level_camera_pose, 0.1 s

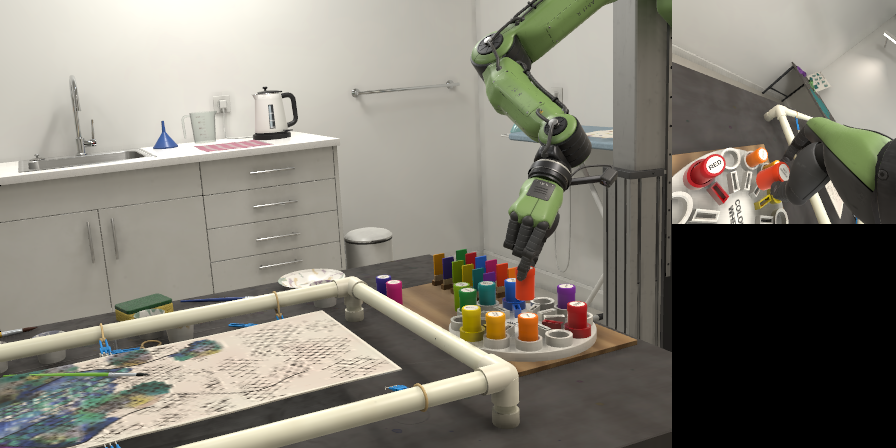R 262 324 1107, -30 95 2, -44 -12 -89, 14, tips 15 26 124, 16 65 125, 7 45 63, -10 43 56. Base. Camera 450, -2 21 98, 100 7 0
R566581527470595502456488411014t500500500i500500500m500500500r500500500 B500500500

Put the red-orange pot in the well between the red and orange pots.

R574585518472596498465488407000t501513497i501488496
